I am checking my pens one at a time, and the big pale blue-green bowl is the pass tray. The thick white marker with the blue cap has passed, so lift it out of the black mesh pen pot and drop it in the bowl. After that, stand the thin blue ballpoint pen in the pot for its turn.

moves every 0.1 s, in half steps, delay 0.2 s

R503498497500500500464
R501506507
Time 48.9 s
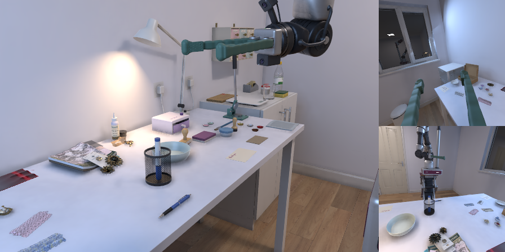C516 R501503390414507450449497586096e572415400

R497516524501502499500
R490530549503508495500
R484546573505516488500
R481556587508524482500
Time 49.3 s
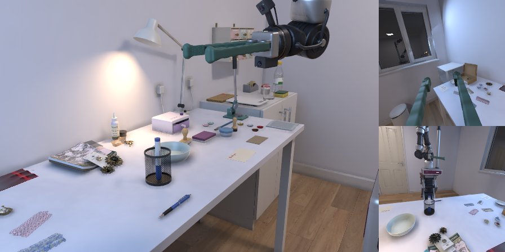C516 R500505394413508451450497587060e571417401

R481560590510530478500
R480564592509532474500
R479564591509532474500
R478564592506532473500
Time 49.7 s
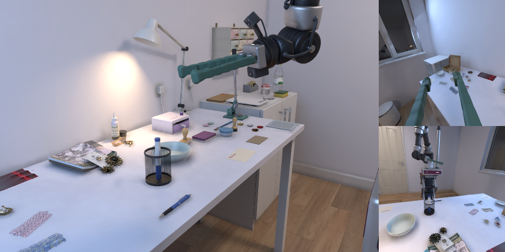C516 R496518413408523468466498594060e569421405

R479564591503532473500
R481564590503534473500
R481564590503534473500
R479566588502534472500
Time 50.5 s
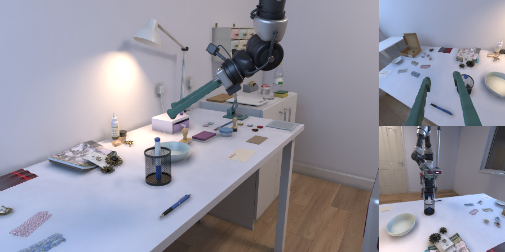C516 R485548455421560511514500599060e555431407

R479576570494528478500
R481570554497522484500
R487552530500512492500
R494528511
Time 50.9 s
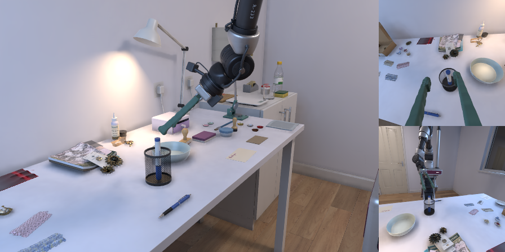C516 R480565471434572522533501594060e546442411

R499512501
hold
hold
R503498495
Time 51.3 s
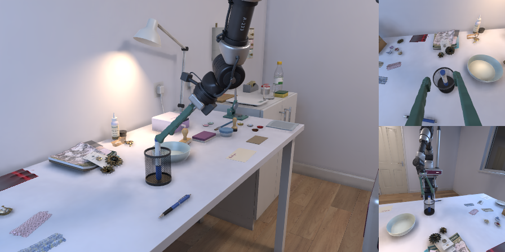C516 R479569473435572524535500594060e544446412

hold
hold
R505498493
R506496492
hold
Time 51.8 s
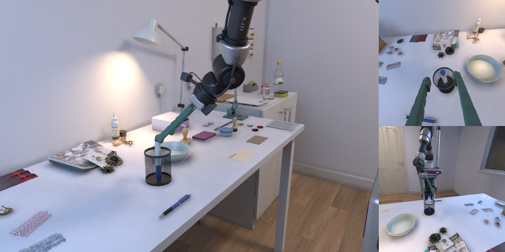C516 R479568473435572524535500594060e544446411

hold
hold
R493512501499500499492e481540512
R483524507
R471538512
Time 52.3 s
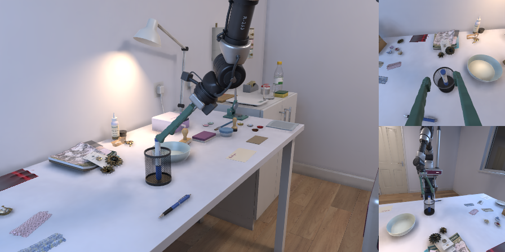C516 R479568473436573524535500594059e543446411

R467546514
R473536508499500501500
R486520502
R497506500
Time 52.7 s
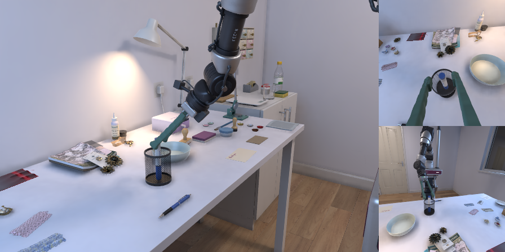C516 R472577476436573523535500594052e540456414

R502502496
hold
R503498495500500500460
R503498495500500500460
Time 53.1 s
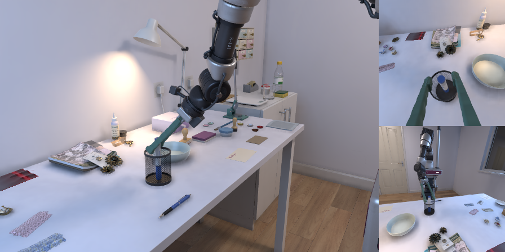C516 R471579477436573523535501594052e539457415

R503500495500500500460
hold
hold
hold
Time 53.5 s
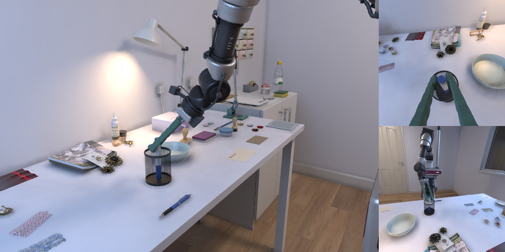C516 R471579477436573523535501594013e539457415

hold
hold
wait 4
R503484495
R503462495
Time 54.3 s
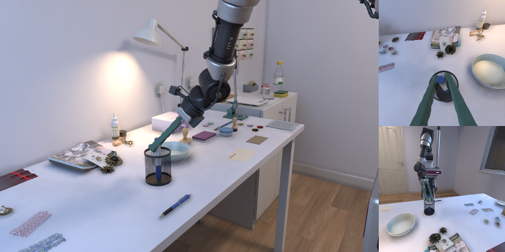C516 R471579477436573524535500594013e539457415

R502432496
R503412495
R503404497e512462484
R504408504503496497500e507472483
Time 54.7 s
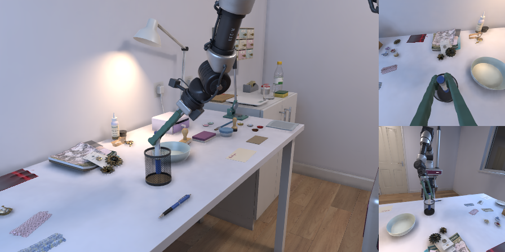C516 R471571477436573524535501594013e541451413

R508428525516486491500e498492491
R513450545529476488500e486516502
R512482553535470485500
R514506555535468482500
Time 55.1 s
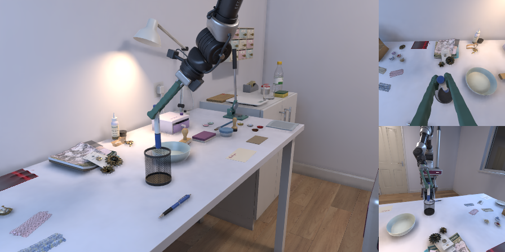C516 R471552480437574525531494595013e546439408

R514522552535470479500
R515528550537470481500
R513536545534470481500
R513540542532470479500
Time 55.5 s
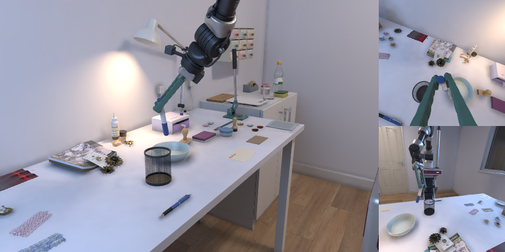C516 R473552492442575530506467594013e545443411

R513544539534468478500
R514546533534468478500
R512552529533468476500
R511554525530470476500
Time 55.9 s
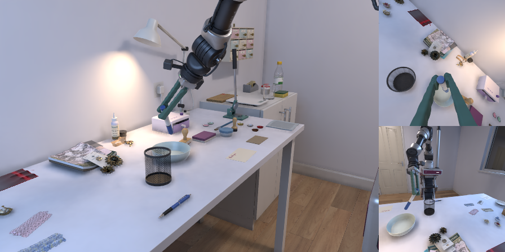C516 R475562503447577536473444579013e543455417

R513560518528468475500
R513558512527470476500
R514552506519478483500
R510538499512490492500
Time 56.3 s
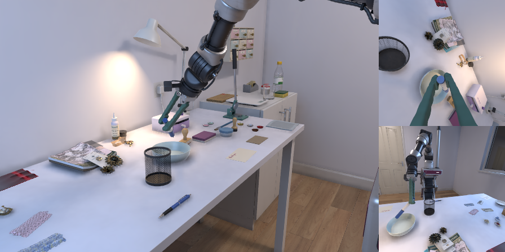C516 R476574509453578541445438556013e541466420

R510520496
hold
hold
hold
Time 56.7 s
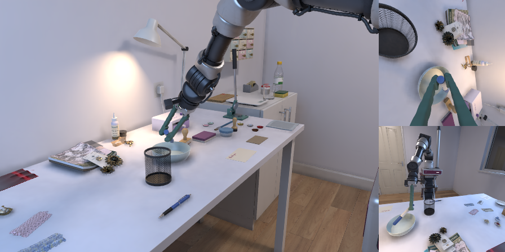C516 R477581511455578543437438547013e541470422

hold
hold
hold
R510498494
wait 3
R509508495
R509520495
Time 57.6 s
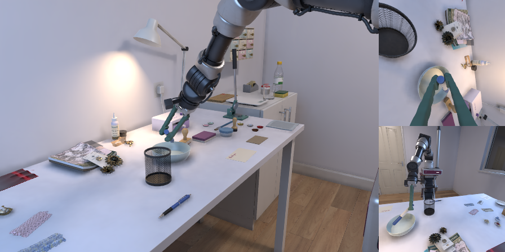C516 R477581511455578543437438547013e541470422

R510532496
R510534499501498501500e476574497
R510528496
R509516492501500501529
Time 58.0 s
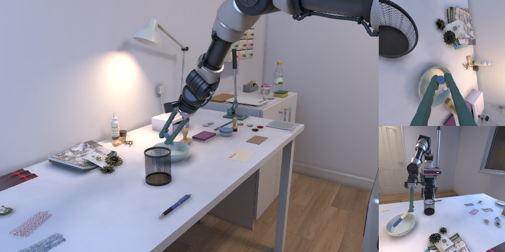C516 R476586511455578543437438547013e541476424

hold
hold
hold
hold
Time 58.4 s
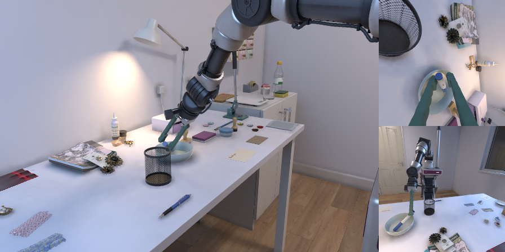C516 R476589512454578543437438546042e541478424

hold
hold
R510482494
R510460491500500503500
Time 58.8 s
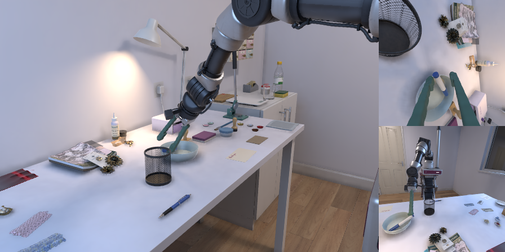C516 R476589512454578543437438546042e541478424

R513434475494498508500
R517422456487496512500
R522428435478492517500
R525444414468490521500
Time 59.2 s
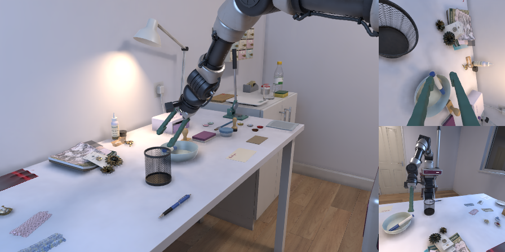C516 R477579509451578540439437548042e544465423

R527468404462490518500
R529484397458488513500
R529500394458486507500
R530512393457488503500
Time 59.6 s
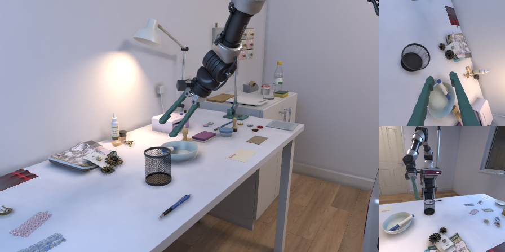C516 R481569491440578518443442558042e552453423

R530524396456488499500
R530534398456488493500
R528546402458488489500
R527556409461488484500
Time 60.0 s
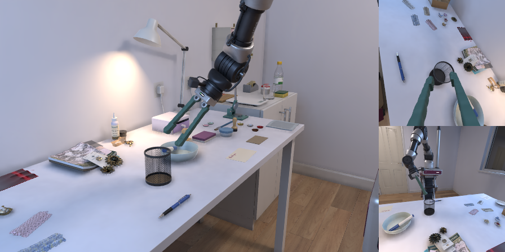C516 R486573469438578489438460568042e553454424

R524566422464488481500
R521574430467488478500e446612503
R517576450478492482500
R510572467489496491500
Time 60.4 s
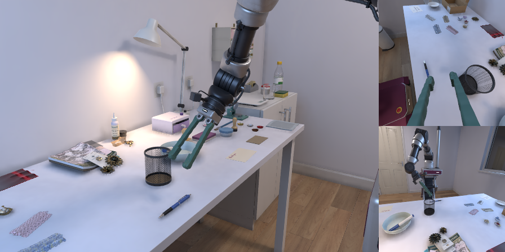C516 R491584453448578465430484570042e548462425

R507552483497498497500
R505532493
hold
R503500497
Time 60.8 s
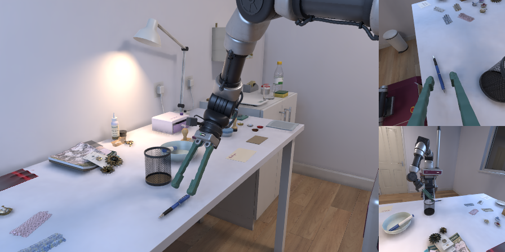C516 R493599445457578455427499568042e543477425

hold
hold
R501500499500500500492
R503502497
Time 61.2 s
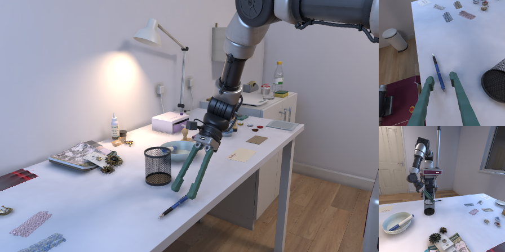C516 R493601445457578455427498568042e543478426

R504504496
R504504496497500500500
R506504495
R506504498
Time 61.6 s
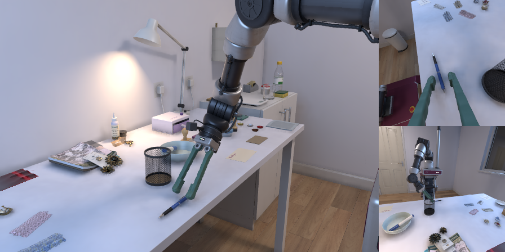C516 R493602445457578455426499568034e543479426

R504504496
R503506497
R503508497
R503510497
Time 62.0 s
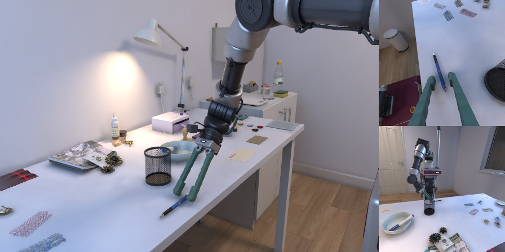C516 R493603444457578454426500568034e543480426

R503498497
hold
hold
hold
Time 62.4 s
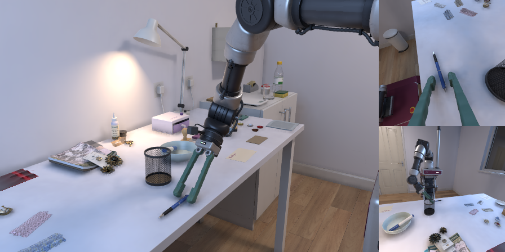C516 R493604444457578454426500568034e543481426

hold
hold
R503498497500500500473
hold
hold
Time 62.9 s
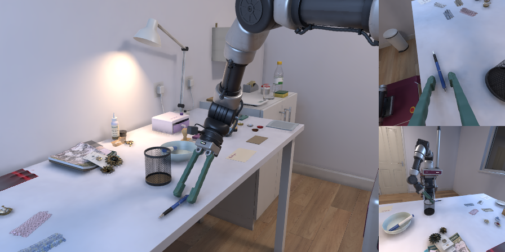C516 R494604444457578454426500568034e543481426

hold
hold
hold
R501480499500500500497
R501460499501500499497
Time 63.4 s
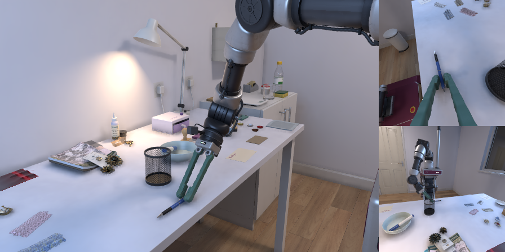C516 R494604444457578454426500568010e543481426

R501436501516494497500
R503420503530488495500
R499418511540484494497
R495428518546482491500
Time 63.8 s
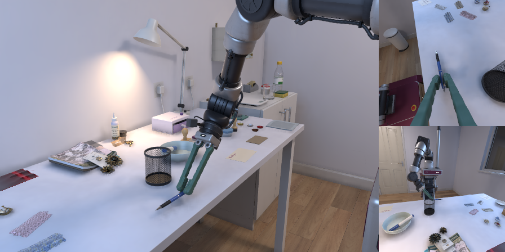C516 R494597445459580457425498566008e542472424

R490434528549480492500
R487436530549480492500
R488438535549480489500
R486438539550480490500
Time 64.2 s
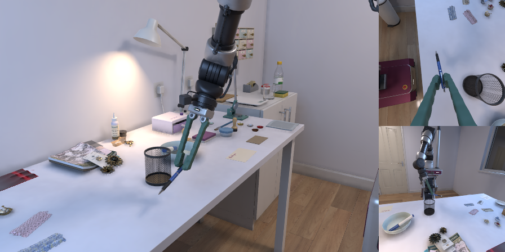C516 R492581449468593481417482553008e538450409

R484440539550480490500
R483440542549480492500
R483442544549480492500
R482444546549480492500
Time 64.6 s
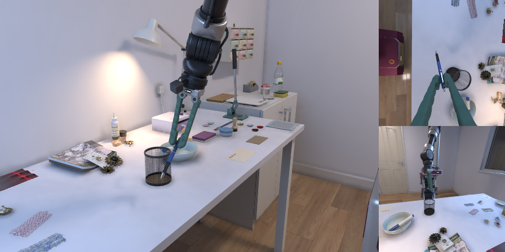C516 R488566458476596516408472528008e534436390

R480444547550480490500
R479448548551482492500
R477456555550482493500
R475468559546482491500
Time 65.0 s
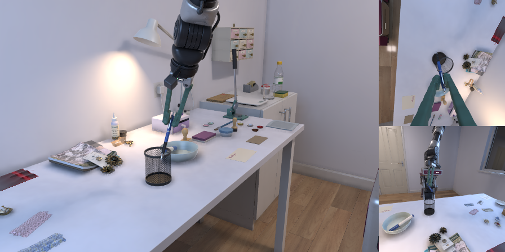C516 R484555467478588542404472506008e531434381

R483494544532488493500
R492518521517494498500
R502518509
hold
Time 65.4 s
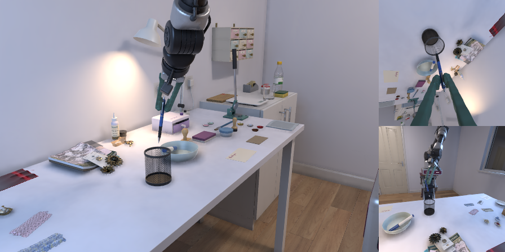C516 R478548478476573564403479486008e526438377

hold
hold
hold
hold
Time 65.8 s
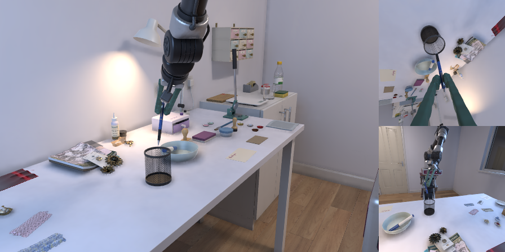C516 R477551479475571566403480485008e525440378

R508500500
hold
R506500500
hold
